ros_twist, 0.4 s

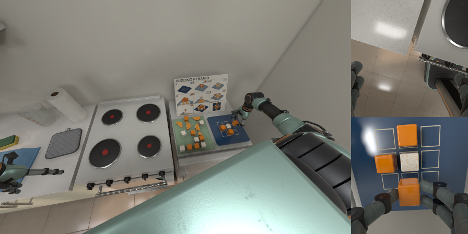R 369 -620 91, 0 1 -100, 96 -27 0, 27, tips 0 -22 145, 12 21 146, -12 22 146. L 419 456 245, 0 0 -100, 0 -100 0, 126, tips 0 75 145, 12 -74 147, -12 -74 147. Base. Head -24 54. Camera 120 -31 790, 54 -24 -81, -41 -91 0

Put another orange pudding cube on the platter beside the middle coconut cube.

right_twist: {linear: {x: 0.000, y: -0.014, z: -0.016}, angular: {x: -0.01, y: -0.01, z: 0.02}}
right_gripper: {position: 0.012}
right_thumb: {thumb_x: 0.000, thumb_y: 0.000, thumb_z: 0.000}
right_index: {index_x: 0.000, index_y: 0.000, index_z: 0.000}
right_middle: {middle_x: 0.000, middle_y: 0.000, middle_z: 0.000}
left_twist: {linear: {x: 0.000, y: 0.000, z: 0.000}, angular: {x: 0.00, y: 0.00, z: 0.00}}
left_gripper: {position: 0.126}
left_thumb: {thumb_x: 0.000, thumb_y: 0.000, thumb_z: 0.000}
left_index: {index_x: 0.000, index_y: 0.000, index_z: 0.000}
left_middle: {middle_x: 0.000, middle_y: 0.000, middle_z: 0.000}
cmd_vel: {linear: {x: 0.000, y: 0.000}, angular: {z: 0.000}}
head: {pan: 0.00, tilt: 0.00}
